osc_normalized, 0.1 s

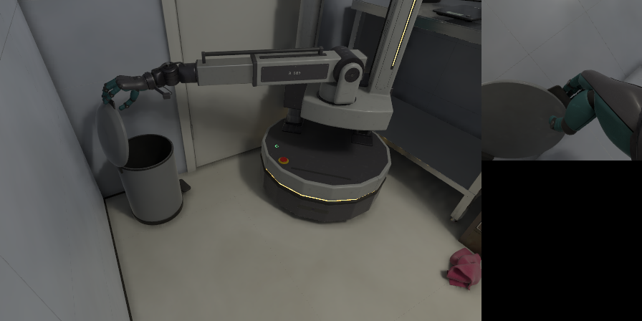R 467 -765 589, 42 -59 -69, 62 -36 70, 48, tips 15 16 122, 21 80 123, 4 79 123, -13 80 119, -28 81 106. Camera 1228 -55 1095, -74 -23 -64, -30 96 0

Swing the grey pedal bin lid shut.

[-0.115, 0.064, -0.044, -0.011, -0.035, -0.001, -0.04, 0.000, 0.000, 0.000, 0.000, 0.000, 0.000, 0.000, 0.000, 0.000, 0.000, 0.000, 0.000, 0.000, 0.000, 0.000]
